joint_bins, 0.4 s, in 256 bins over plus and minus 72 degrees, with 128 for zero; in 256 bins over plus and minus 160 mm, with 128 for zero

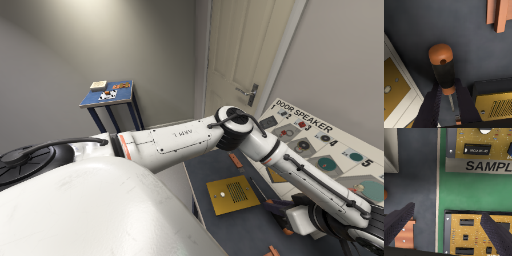R joints 96 60 -91 129 95 -92 -80, 345 -225 129, 0 0 -100, -51 -86 0, 128. L joints 85 -8 -107 74 73 -98 -33, 463 8 18, 22 44 -87, -89 46 1, 26. Torso joints 379. Base. Camera 128 63 518, 53 57 -62, 73 -68 0

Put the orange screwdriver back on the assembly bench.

128 128 128 128 128 128 128 255 128 128 128 128 128 128 128 86 128 128 128 128
